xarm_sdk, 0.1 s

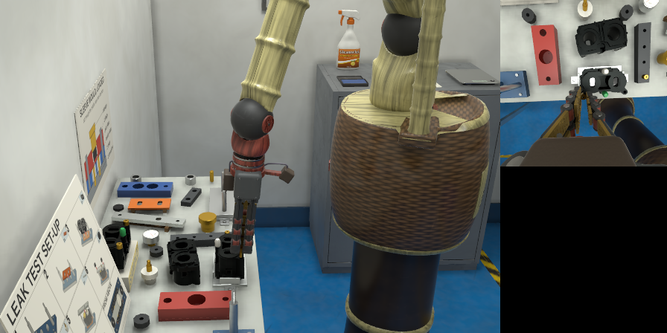R 290 479 953, 7 3 -100, 38 -93 0, 10. Camera -85 1485 1611, 30 -86 -41, -94 -33 0
arm.set_servo_cartesian([289.9, 479.2, 953.5, 180.0, -4.4, 22.1])
arm.set_gripper_position(62)

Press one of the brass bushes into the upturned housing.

arm.set_servo_cartesian([289.7, 478.7, 948.7, 180.0, -4.5, 22.2])
arm.set_gripper_position(0)
